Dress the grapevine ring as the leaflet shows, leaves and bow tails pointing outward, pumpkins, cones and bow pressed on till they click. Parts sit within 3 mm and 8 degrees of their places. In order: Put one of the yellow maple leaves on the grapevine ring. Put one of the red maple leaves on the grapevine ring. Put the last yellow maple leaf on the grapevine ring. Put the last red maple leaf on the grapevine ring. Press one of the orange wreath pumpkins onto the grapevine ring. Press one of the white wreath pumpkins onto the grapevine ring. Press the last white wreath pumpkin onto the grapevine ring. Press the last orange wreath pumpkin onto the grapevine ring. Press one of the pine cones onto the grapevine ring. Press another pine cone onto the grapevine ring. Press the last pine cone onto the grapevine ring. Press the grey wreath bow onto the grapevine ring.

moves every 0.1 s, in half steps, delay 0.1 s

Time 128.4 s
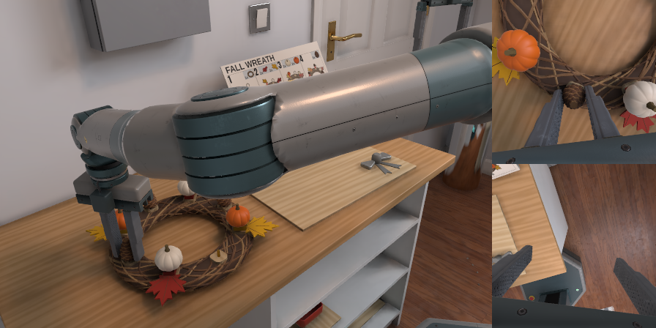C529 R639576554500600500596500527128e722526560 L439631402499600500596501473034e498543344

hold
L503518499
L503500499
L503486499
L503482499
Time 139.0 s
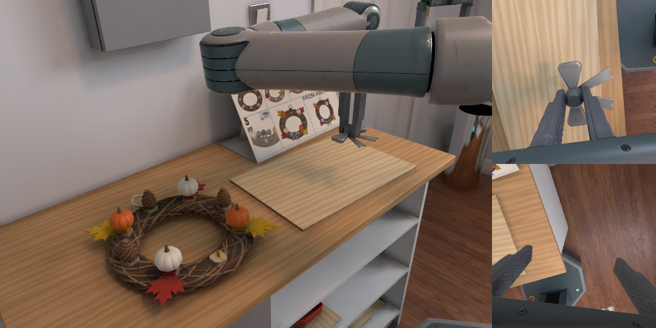C529 R639576554500600500596500527128e722527559 L558605475500600500564500423026e494543420

L394500391
L392498390
L394498391499498502500
L393498393499496502500
L393498393
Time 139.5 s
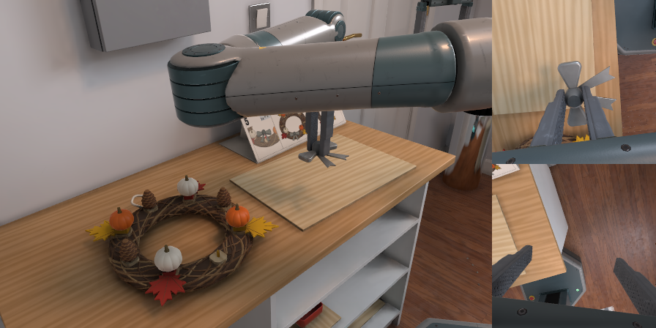C529 R639576554500600500596500527128e722526559 L534605451501600501566500425026e489541375

L393498393499496502500
L393498393
L395500394499496502500
L396500392
L396506392497496501500
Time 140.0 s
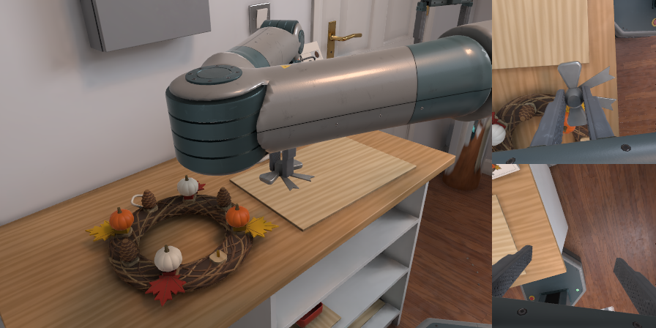C529 R639576554500600500596500527128e722526560 L512606430500600501568500426026e498539343

L395512394
L396528396499496502500
L403544401
L417566415e533498448
L436580433499498502500e520502469
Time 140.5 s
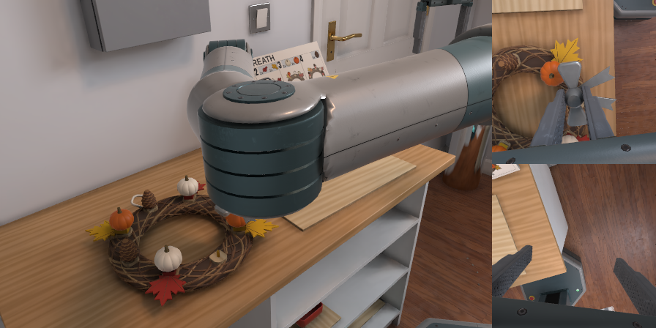C529 R639576554500600500596500527128e722526560 L492610411501600500569499428026e507537327

L461582457499498502500e507506488
L479568477e498504499
L493544491e495504502
Le496502505
hold
